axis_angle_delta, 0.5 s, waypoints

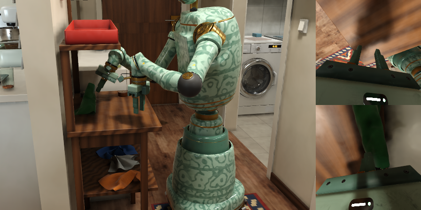R 572 -86 852, 51 2 -86, 86 0 51, 0. L 399 235 841, 1 0 -100, -64 -77 0, 39. Base. Camera 572 1622 1324, -17 -93 -31, -98 18 0

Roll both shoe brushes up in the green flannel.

right position: 0.7 0.0 0.0; rotation: -0.36 -0.93 -0.05 0.7
left position: 0.0 0.0 0.0
base: 0.0 0.0 0.0
